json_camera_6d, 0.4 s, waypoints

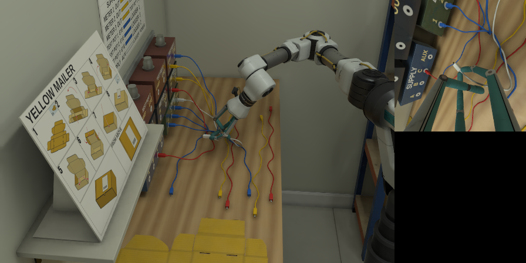R 53 13 1768, -56 59 59, 78 61 12, 34, tips 0 53 154, 7 4 199, -8 4 200. Base. Camera 1038, -3 -85 -53
{"arm": {"position": [0.053, 0.013, 1.768], "rotation": [0.286, -0.526, 0.801, 0.779, 0.614, 0.125], "gripper": 0.034, "thumb": [0.000, 0.053, 0.154], "index": [0.007, 0.004, 0.199], "middle": [-0.008, 0.004, 0.200]}, "base": [0.000, 0.000, 0.000]}

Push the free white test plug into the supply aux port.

{"arm": {"position": [-0.047, 0.038, 1.771], "rotation": [0.138, -0.535, 0.834, 0.802, 0.554, 0.223], "gripper": 0.033, "thumb": [0.000, 0.053, 0.155], "index": [-0.008, 0.003, 0.194], "middle": [0.007, 0.002, 0.195]}, "base": [0.000, 0.000, 0.000]}
